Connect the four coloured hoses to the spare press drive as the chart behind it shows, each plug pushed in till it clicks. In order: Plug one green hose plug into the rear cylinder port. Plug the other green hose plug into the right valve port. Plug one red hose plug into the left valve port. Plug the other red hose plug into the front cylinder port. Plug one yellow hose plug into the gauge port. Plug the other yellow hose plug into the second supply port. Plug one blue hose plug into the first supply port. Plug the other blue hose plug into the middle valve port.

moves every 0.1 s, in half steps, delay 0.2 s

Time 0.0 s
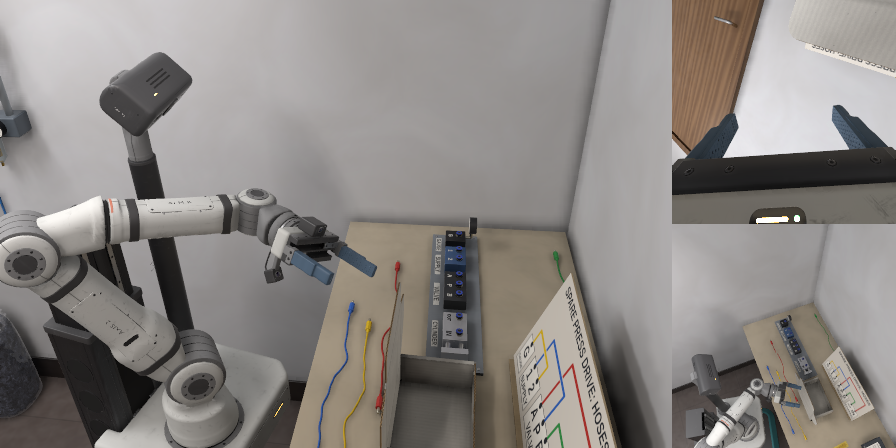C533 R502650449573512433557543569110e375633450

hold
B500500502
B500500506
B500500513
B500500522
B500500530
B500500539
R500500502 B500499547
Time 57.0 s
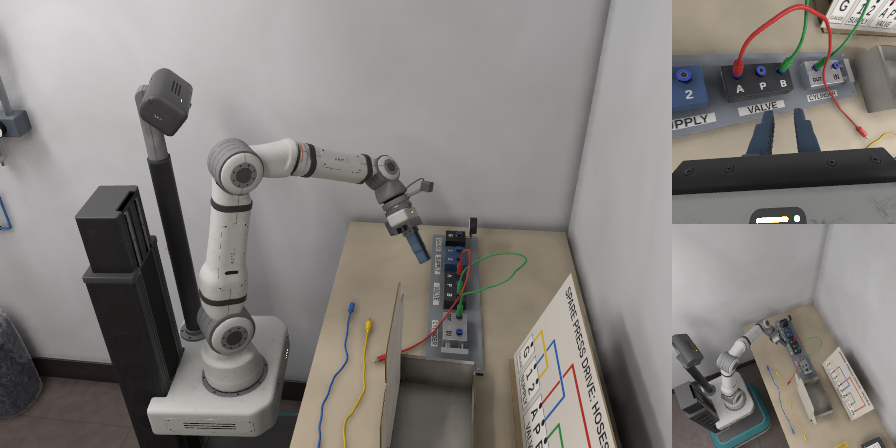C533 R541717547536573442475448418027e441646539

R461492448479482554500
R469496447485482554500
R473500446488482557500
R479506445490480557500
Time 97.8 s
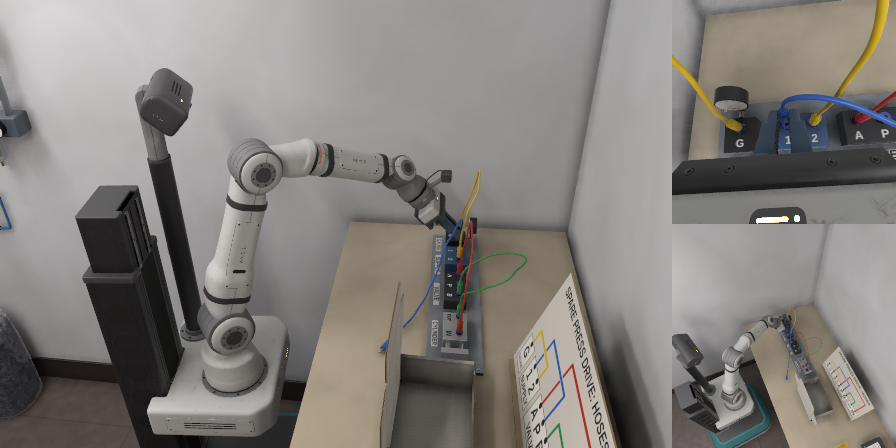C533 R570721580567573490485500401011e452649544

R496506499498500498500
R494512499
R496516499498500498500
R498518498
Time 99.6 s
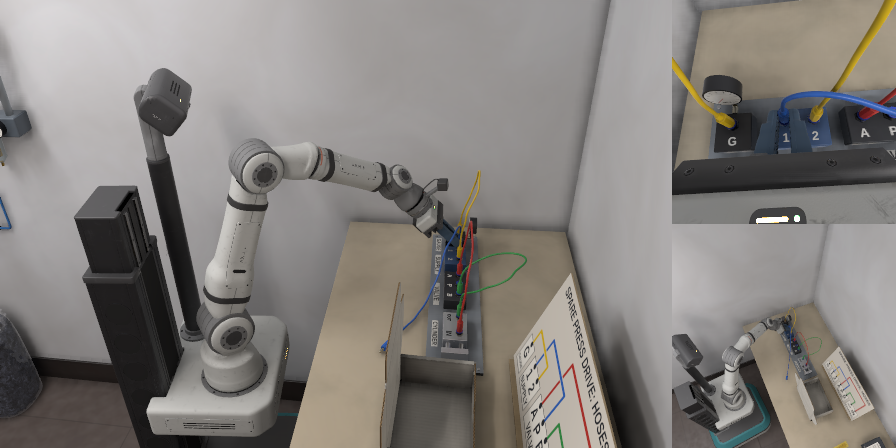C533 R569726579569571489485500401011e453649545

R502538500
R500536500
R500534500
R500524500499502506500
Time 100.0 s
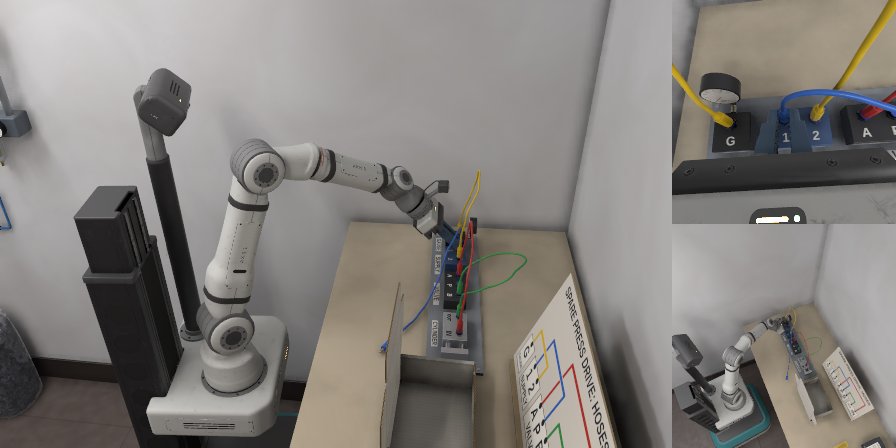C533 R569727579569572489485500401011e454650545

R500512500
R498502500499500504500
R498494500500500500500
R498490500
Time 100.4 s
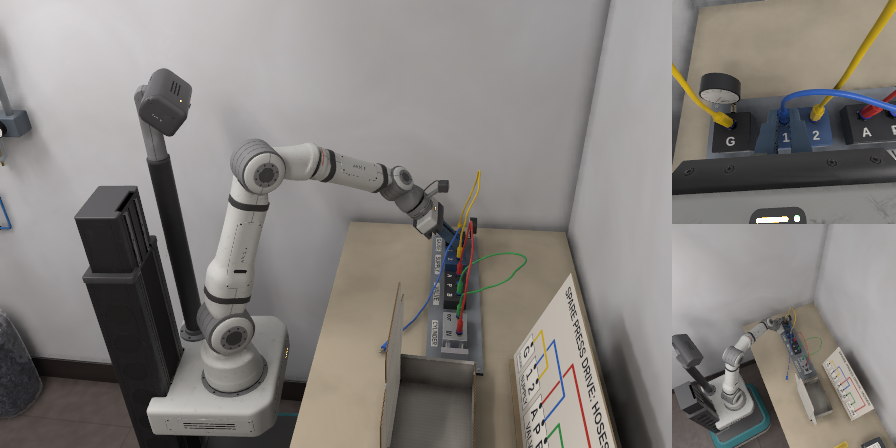C533 R569727579568572488484499401011e453650545

hold
hold
R498490500500500498511
hold
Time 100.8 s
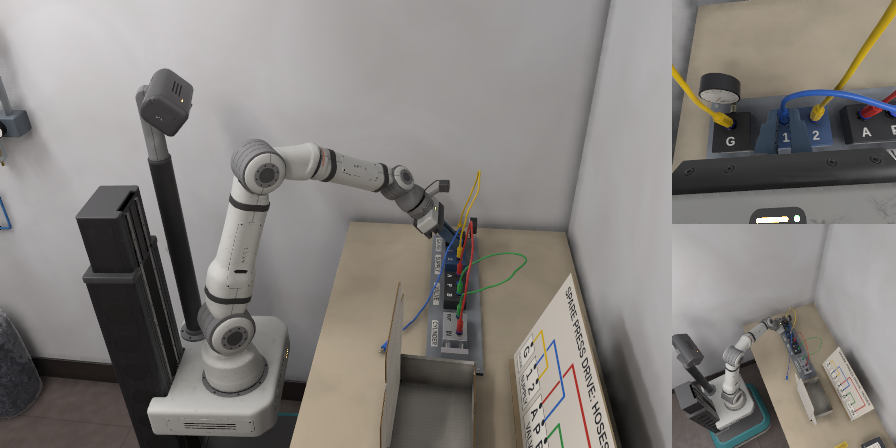C533 R569727579568572489484499401011e453650545

hold
hold
R486500502496500501500
R461490503490500503500
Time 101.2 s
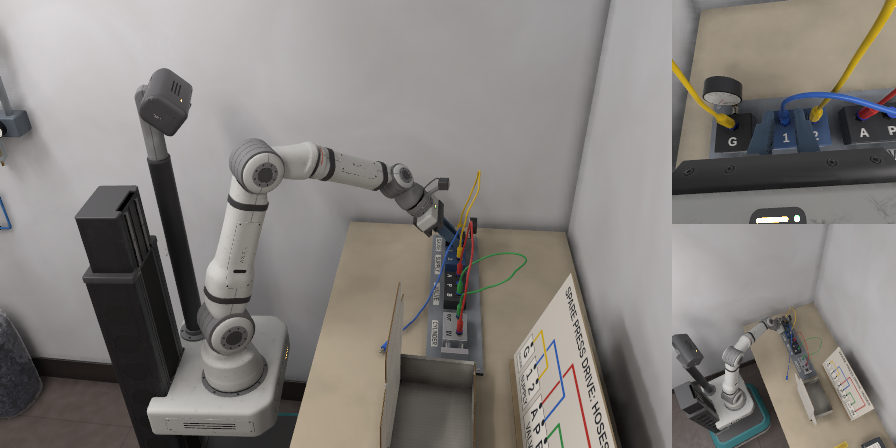C533 R569726579569572489484500401022e453649545

R440480498479498505500
R431480485469498508500
R432482467460496513500
R438482451453496520500
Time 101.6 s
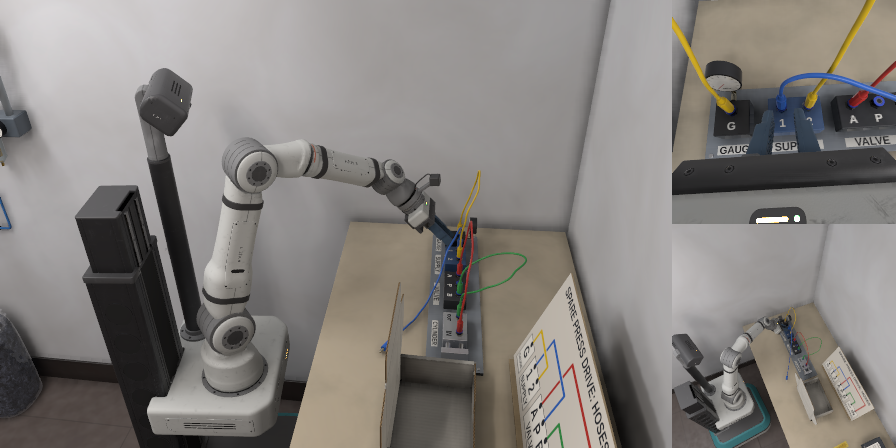C533 R560723579567572481486488402022e446647543

R439484441450496527505
R439484441451496534500
R440486439454498538500
R444490438458498543500
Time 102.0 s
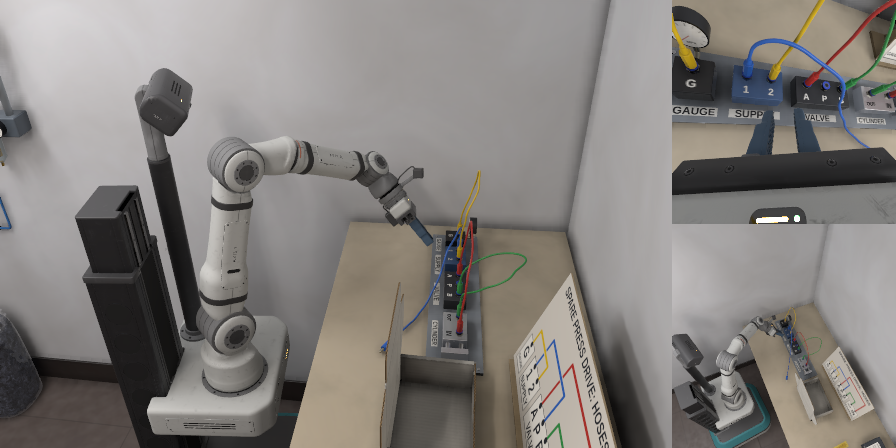C533 R546719569557571459493454411027e441646541

R450494437461496547500
R458496436467496550500
R464500435473498553500
R471502433478498556500
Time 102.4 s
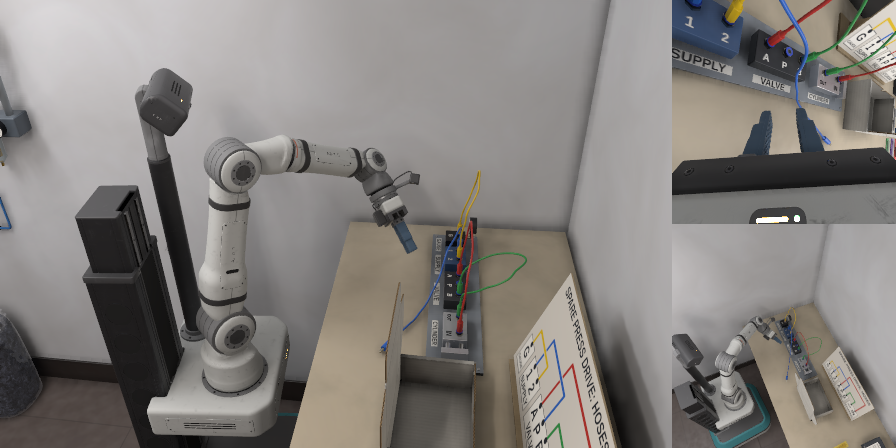C533 R535717556536571439514431429027e441646541

R477506432484498558500
R481508433490498559500
R485512433496498558500
R489512434502496559500
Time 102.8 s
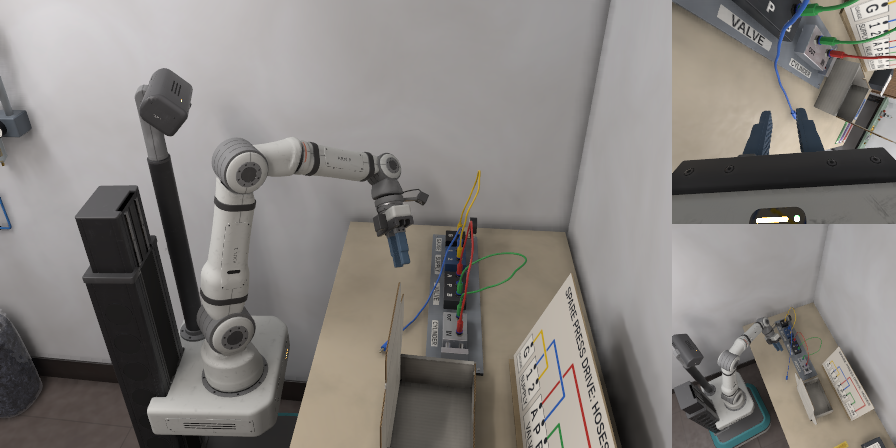C533 R529718541508571430544434439027e447648541

R493514434506496557500
R496514437513498556500
R500514441515498551500
R501514446518498545500
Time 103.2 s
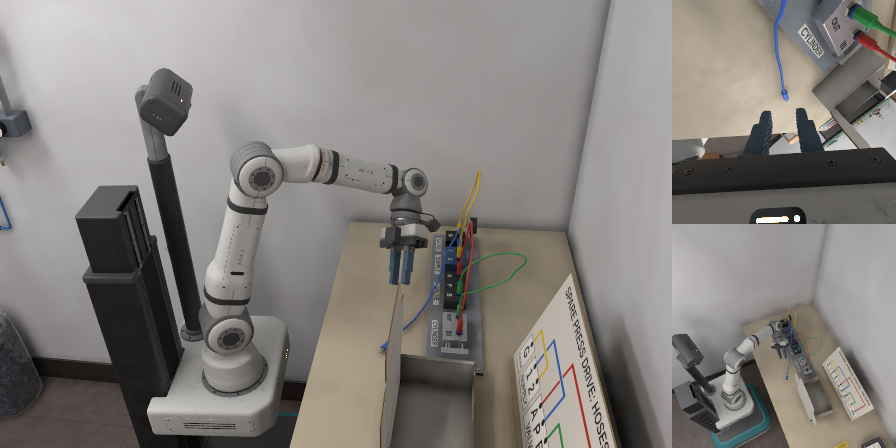C533 R527720527479570431569461439027e457650540

R500514454519498537500
R503512462518498529500
R502508474513500520500
hold
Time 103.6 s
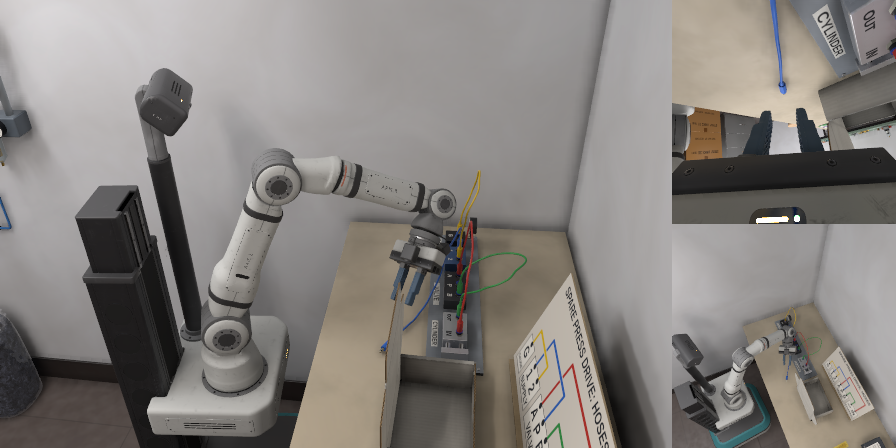C533 R527724516458569441577493437027e466653536

hold
hold
hold
R486518486500498500500
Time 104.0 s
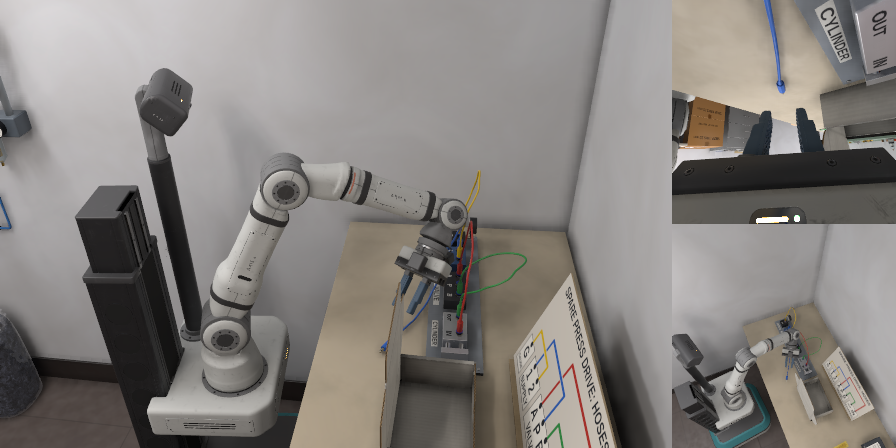C533 R527724514453568444577501436027e468654535

R472536472500496500500
R464546465500496500500
R468548467
R474544472500498498500
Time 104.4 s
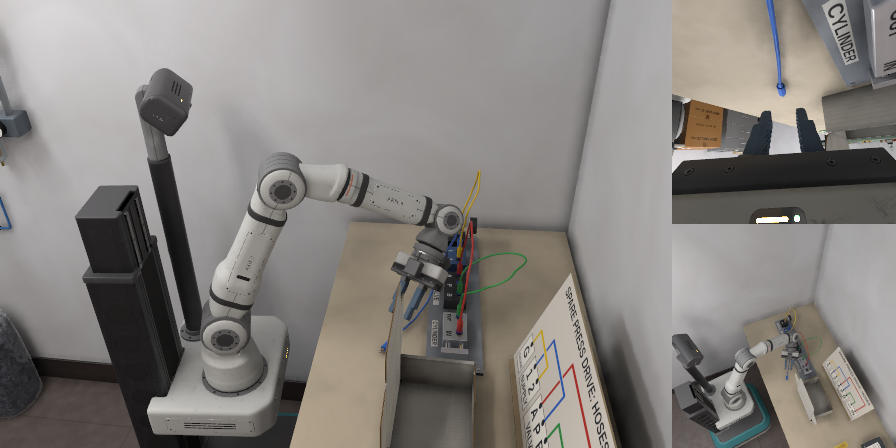C533 R524729510454568443578501438027e465653534

R480540481
R487532488
R495524491
R497512495
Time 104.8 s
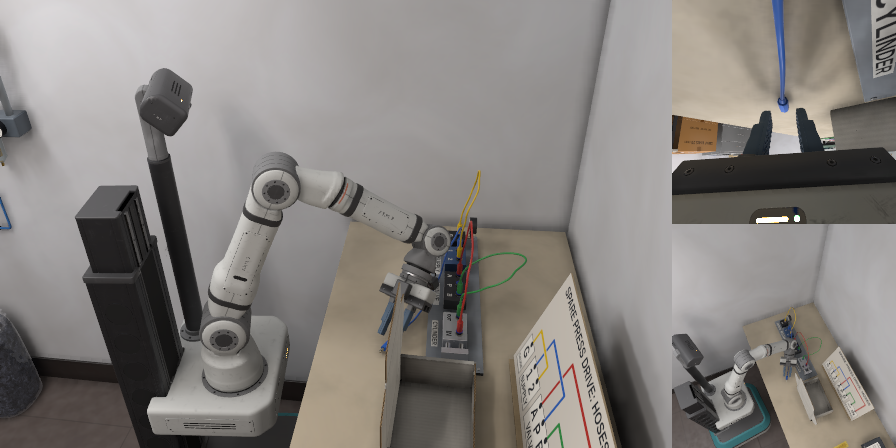C533 R518739505456569442579500439027e464652533

hold
hold
R500502500500500500473
hold
hold
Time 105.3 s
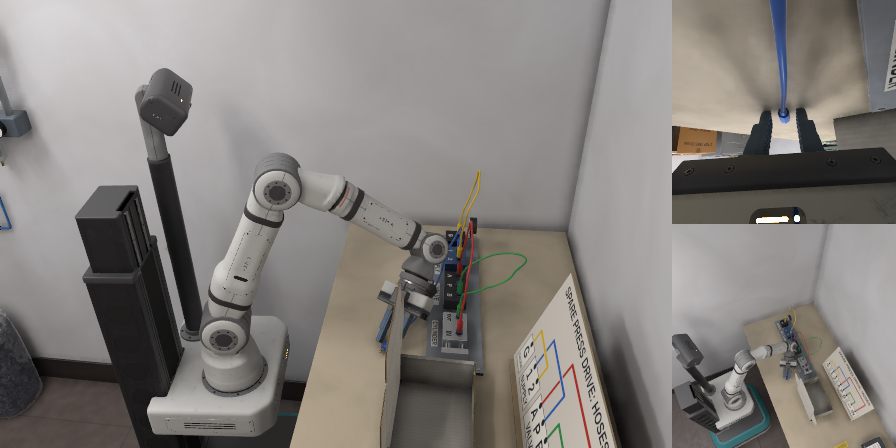C533 R518741504456569442579500439027e465652533

R500502500
hold
hold
R502490500498500498500
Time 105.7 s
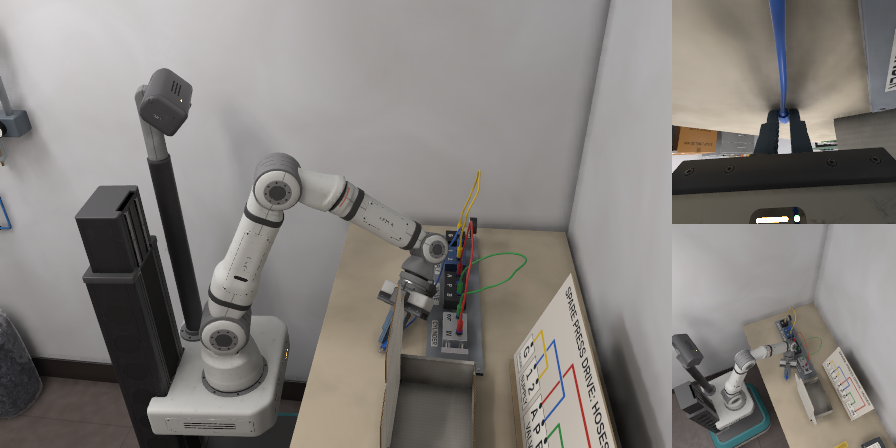C533 R518741504455569442579500439011e465653533

R504472503497500495500
R507450507491500489500
R515434510489500480500
R522436517486502472500
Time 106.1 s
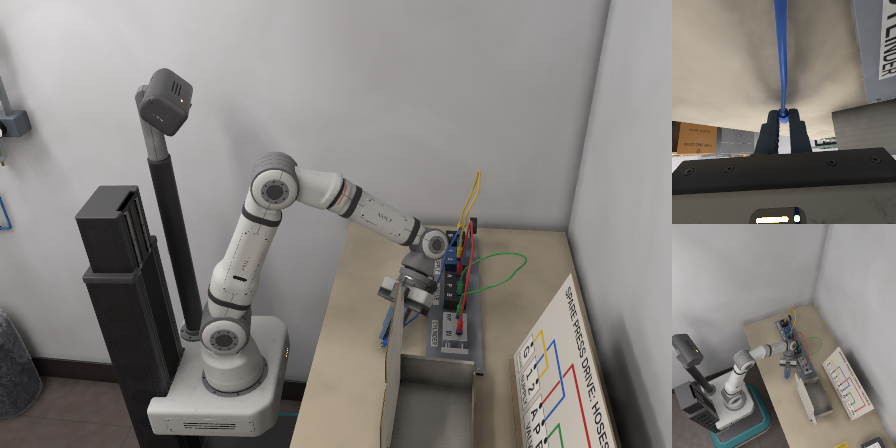C533 R519735505458569440579495439011e461651533

R527450522485502462500
R532464529484502453500
R536470531487504446500
R540476536493506445500
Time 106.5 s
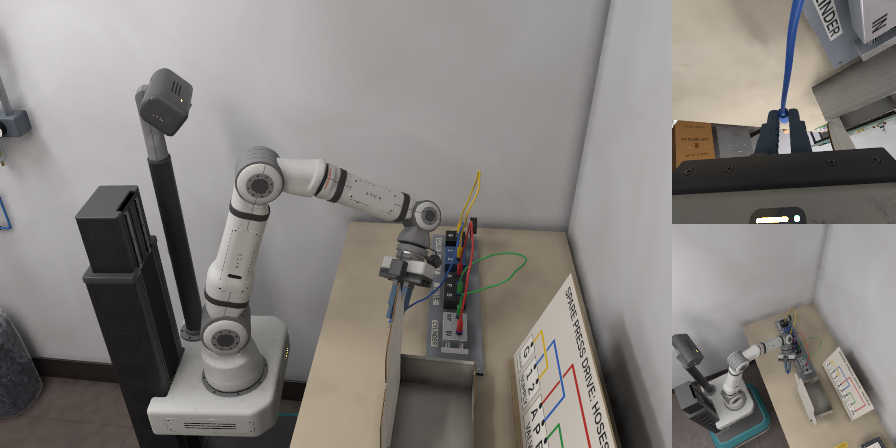C533 R524724509476570433573467440011e453648535

R540476536500506443500
R539476538504504442500
R539478538510506443500
R541482540515506446500
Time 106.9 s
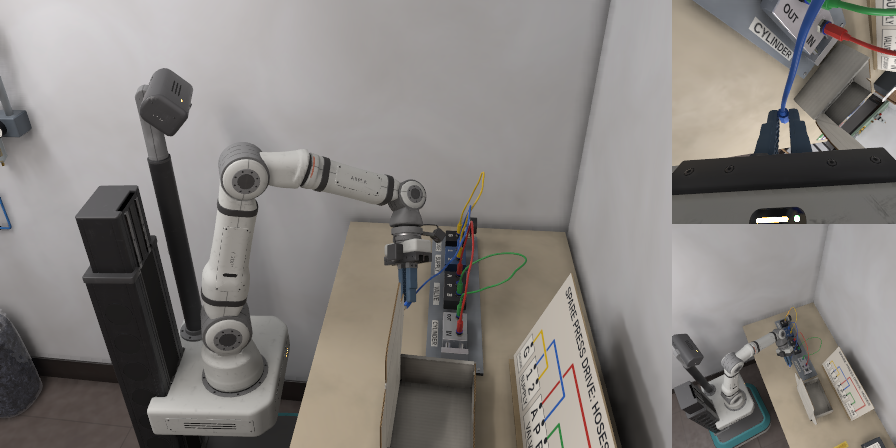C533 R533719517504573432550440438011e445646535

R541486540519508446500
R539490542523508447500
R538492544529508449500
R538496544533508454500
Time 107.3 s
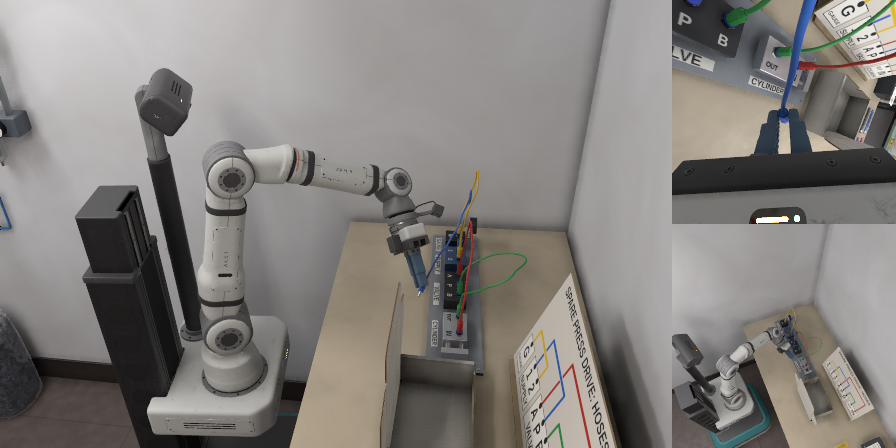C533 R541716526531575441520434427011e438645534

R538500544536508456500
R536504545540506459500
R534504545545506464500
R533502543546506470500
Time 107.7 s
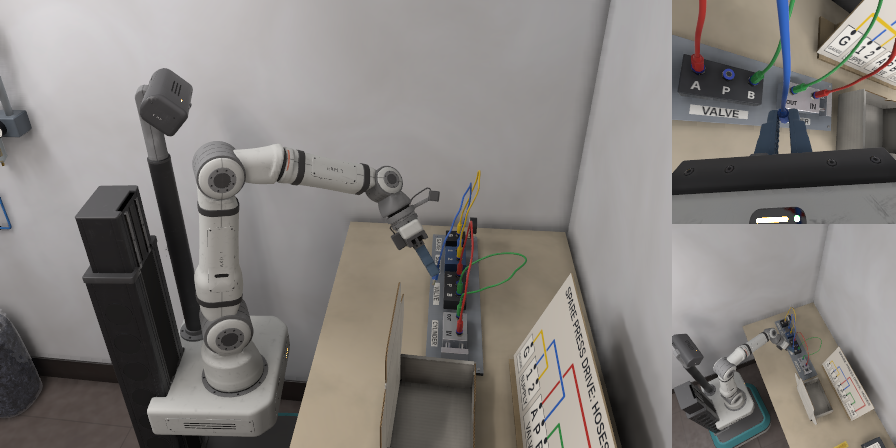C533 R549716535552574458497453412011e434645533

R531504539544506476500
R532510533539506481500
R535516523534504488500
R539522513527502494500
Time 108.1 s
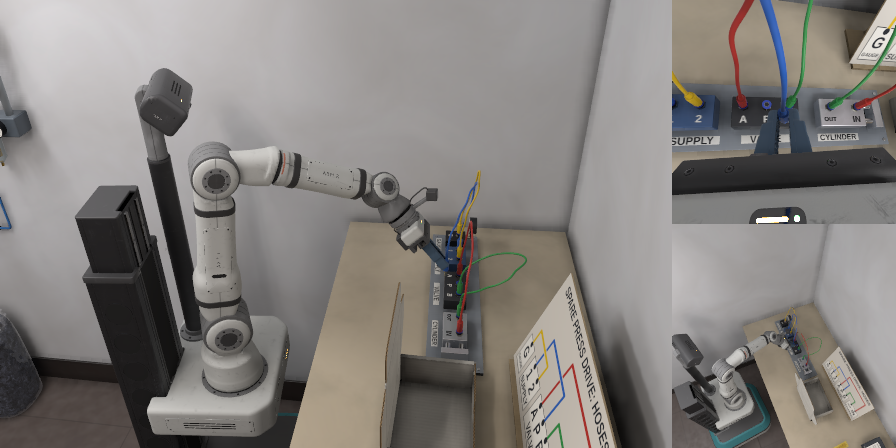C533 R556717544565573479486485402011e433645532

R536524503519502495500
R526520500510500497500
hold
R502500498
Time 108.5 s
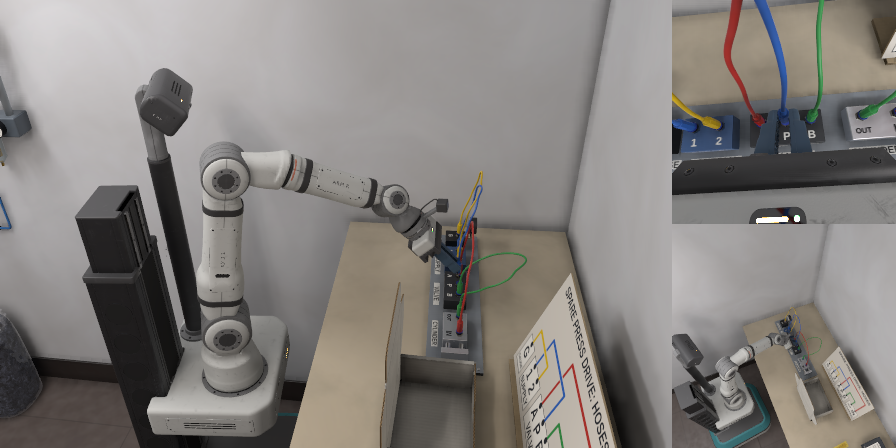C533 R564722545567573490484501401011e439645533

hold
R500500500
hold
hold
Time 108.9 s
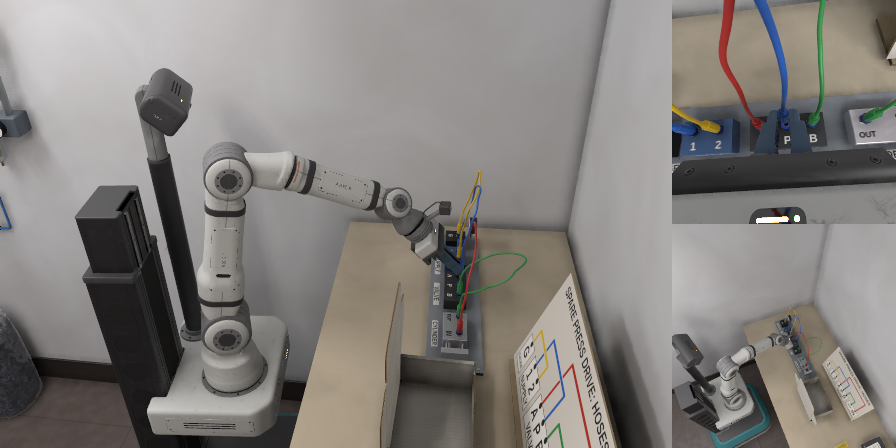C533 R564722545567573490485501401011e439645533

R498508500498500498500
R496514499
R496518499
R498518500
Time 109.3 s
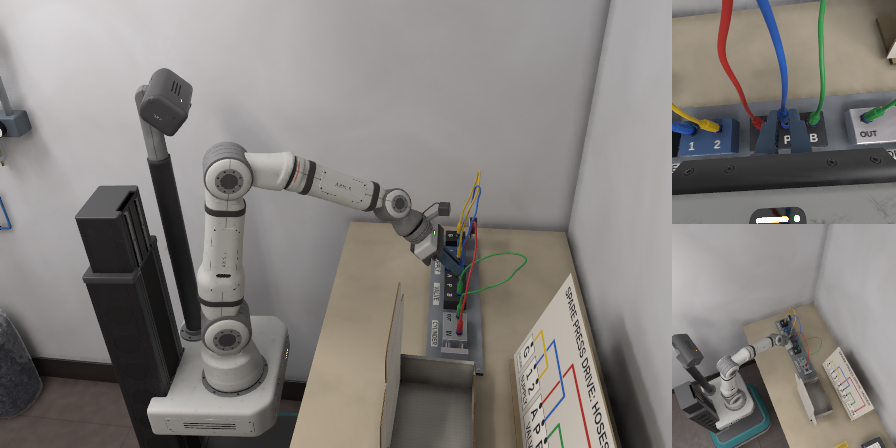C533 R564723545568573489485500401011e440645533

R500516500
R498512500
R498512500
hold
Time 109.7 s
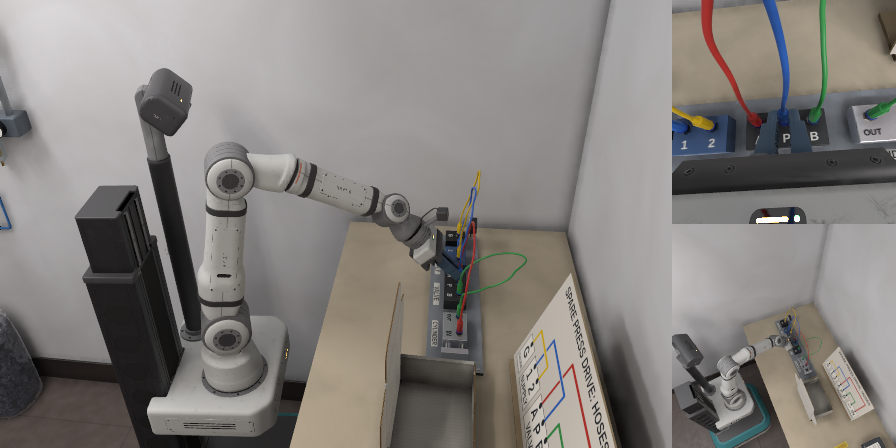C533 R564726545569572489485500401011e440646533

hold
R500516500
R500524500499500506500
R502530500
R500532500501500506500
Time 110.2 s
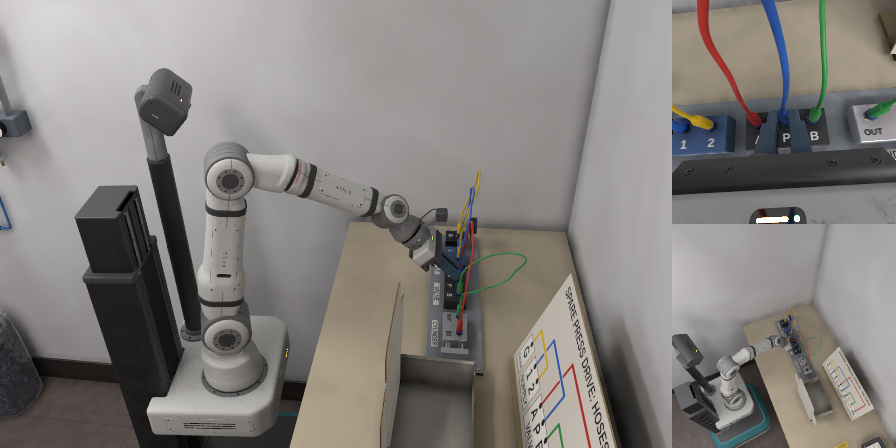C533 R564726545569572489485500401011e441646533

R502538500501500508500
R502542500501502510500
R502544500
R502544500500500512500
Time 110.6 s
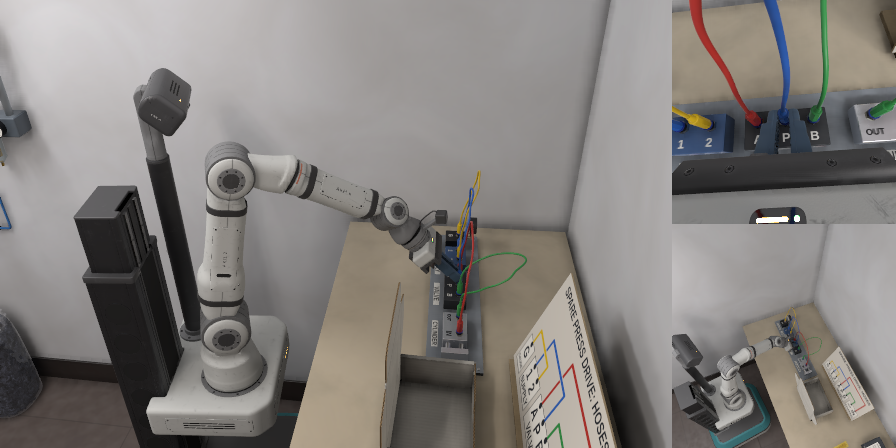C533 R564727545569571489485500401011e442646534

R502538500
hold
R500524500501500506500
R500514500501500504500
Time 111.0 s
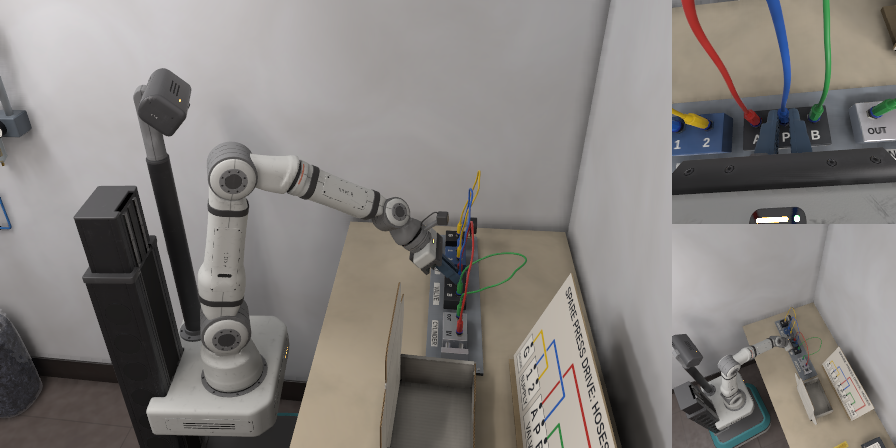C533 R564728545568572489484500401011e442646534

R500502500500500502500
R500494500
R500492500
hold
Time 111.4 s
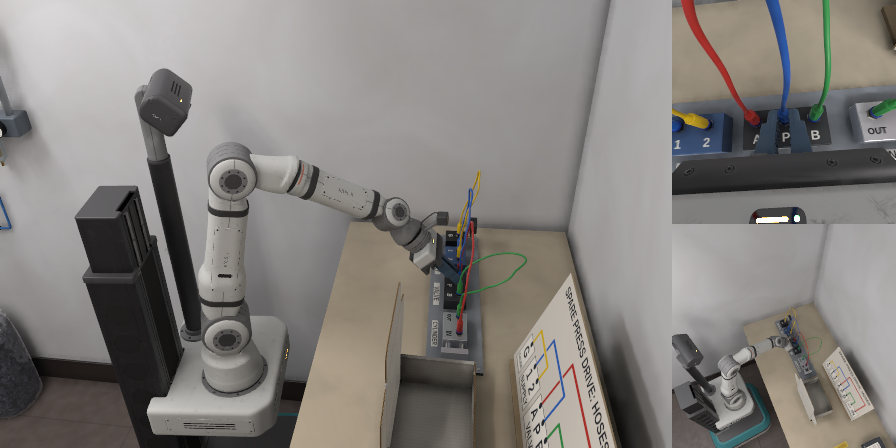C533 R564728545568572489484500401011e441646534

R498490500
hold
hold
R498490500501500496511
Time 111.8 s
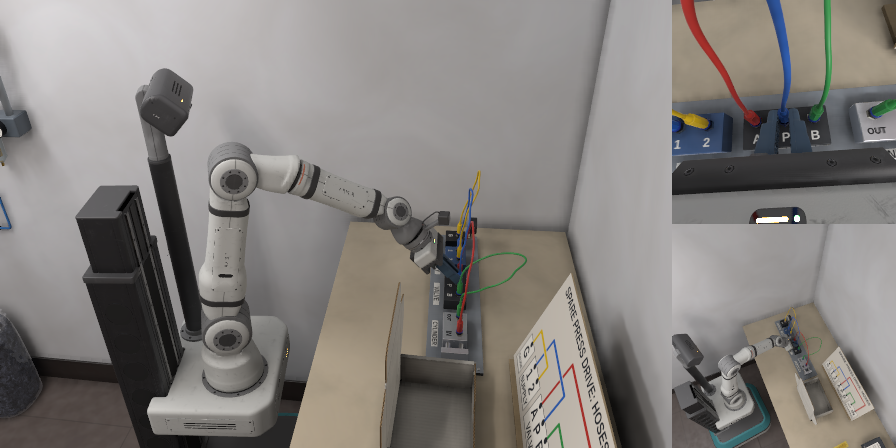C533 R564728545567573489484500401011e442646534

hold
hold
hold
hold
hold
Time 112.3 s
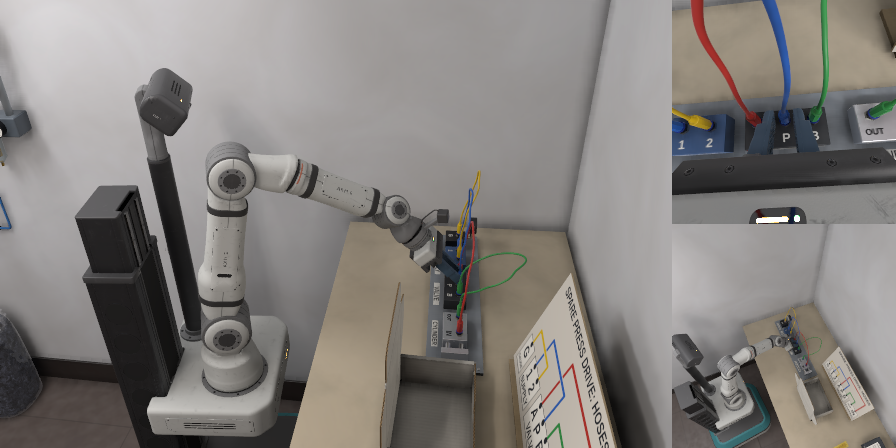C533 R564727545568572489485500401022e441646533

R488498502
R469492506
R451480507
R440470510
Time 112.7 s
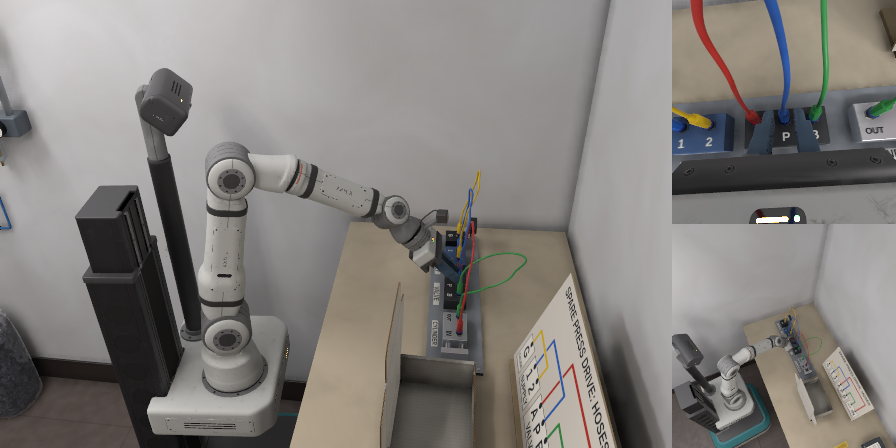C533 R562726545568572489484500401022e438645533

R436462509500500502538
R440454510
R450454509
R459460506500500500500
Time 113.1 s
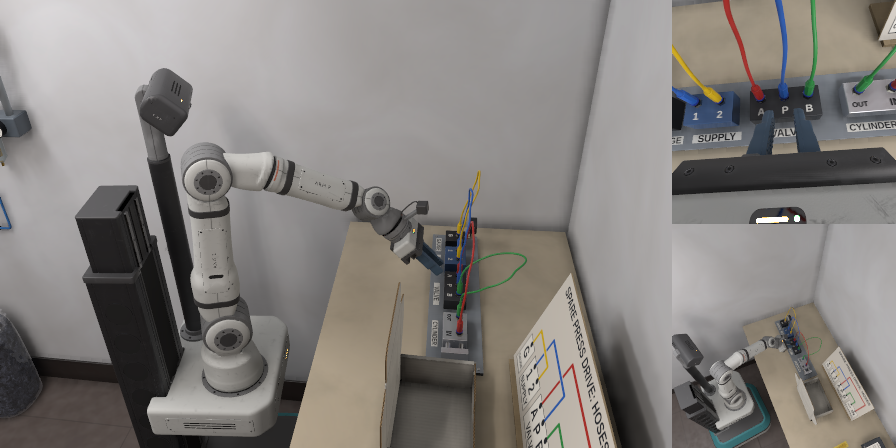C533 R549719547568572489484500401025e424644530

R471474504
R486488502
R498498502
hold
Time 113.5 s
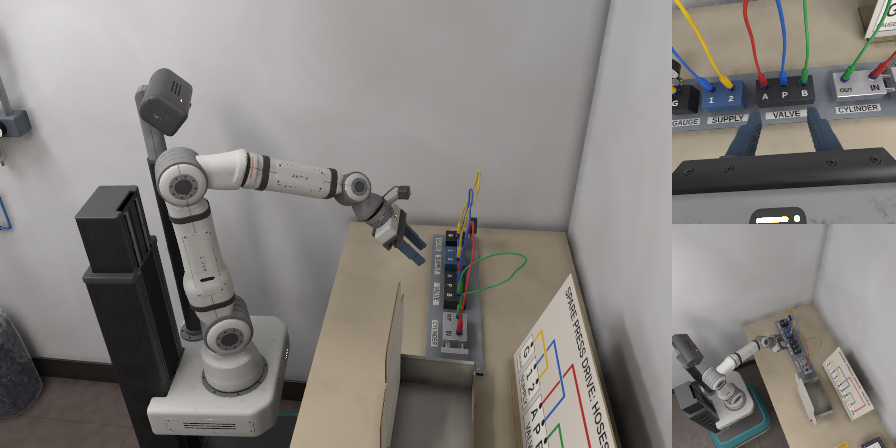C533 R541712549568572489484500401060e416645527

hold
hold
hold
hold
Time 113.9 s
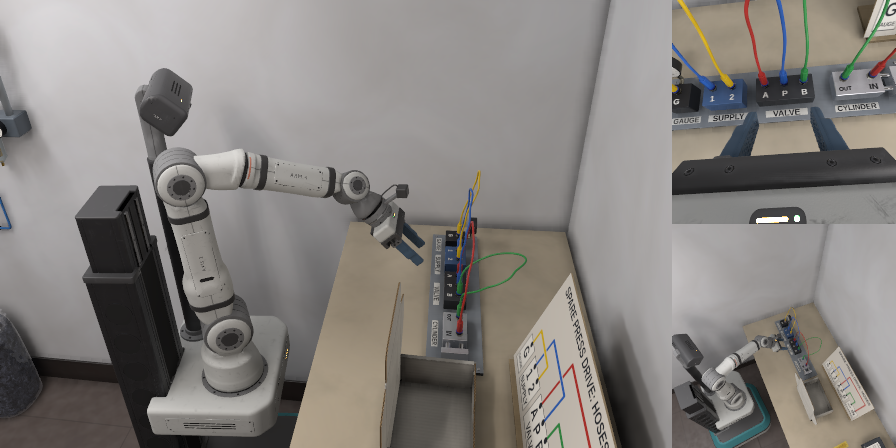C533 R541712549568573489484500401060e416645527

hold
hold
hold
hold
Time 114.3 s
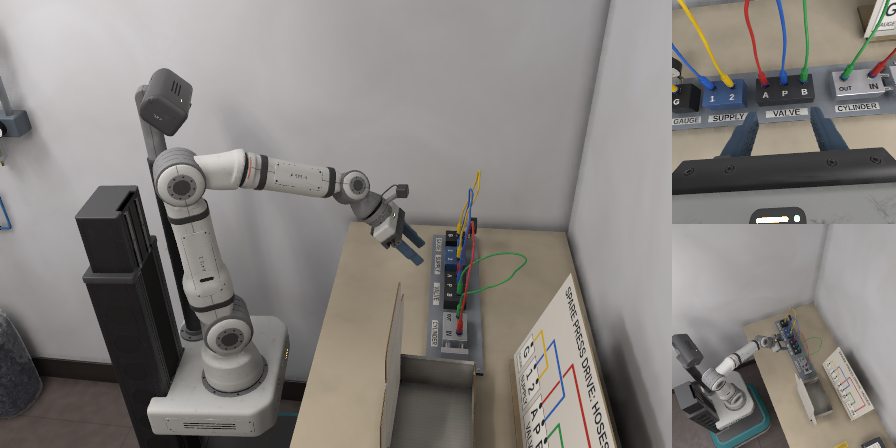C533 R541712549568573489484500401060e416645527

done
